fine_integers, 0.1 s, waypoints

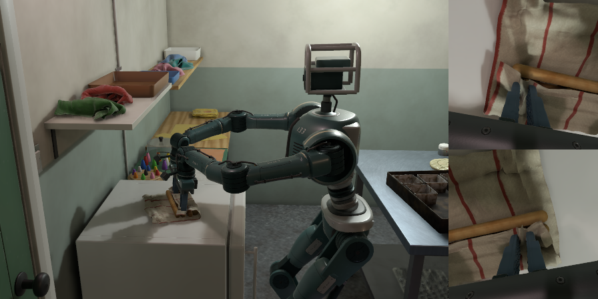R 606 -82 38, 12 4 -99, 34 -94 1, 11. L 552 73 37, 10 3 -99, 33 -94 0, 11. Base. Camera 320 1575 773, 5 -95 -32, -100 -5 0
60555,-8205,3753,-30723,-5436,-1883,1138,55164,7276,3695,-30772,-5278,-1561,1148,0,0,0

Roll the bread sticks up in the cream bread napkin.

60545,-8005,3553,-30744,-5427,-1831,838,55373,7086,3495,-30733,-5270,-1647,848,-1,1,5
